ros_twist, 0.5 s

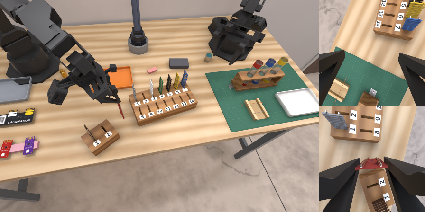R 399 -119 162, 8 38 -92, 93 29 21, 29. L 325 245 205, 35 -32 -88, -91 -36 -23, 66. Camera 699 -71 588, -50 15 -85, 20 98 6

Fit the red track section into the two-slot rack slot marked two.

right_twist: {linear: {x: 0.051, y: -0.128, z: -0.010}, angular: {x: 0.03, y: -0.14, z: 0.06}}
right_gripper: {position: 0.019}
left_twist: {linear: {x: 0.000, y: 0.000, z: 0.000}, angular: {x: 0.00, y: 0.00, z: 0.00}}
left_gripper: {position: 0.066}
